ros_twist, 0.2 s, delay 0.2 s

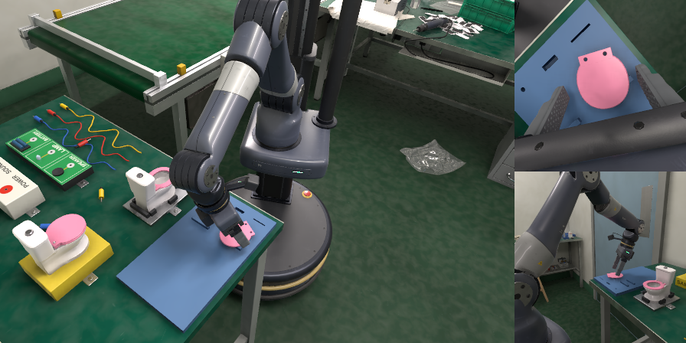R 521 -42 853, -23 29 -93, 77 63 0, 84. Base. Camera 1012 57 1513, -71 -8 -69, -17 98 6

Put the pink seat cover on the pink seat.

twist: {linear: {x: -0.008, y: 0.010, z: -0.040}, angular: {x: 0.00, y: 0.00, z: 0.00}}
gripper: {position: 0.059}
cmd_vel: {linear: {x: 0.000, y: 0.000}, angular: {z: 0.00}}
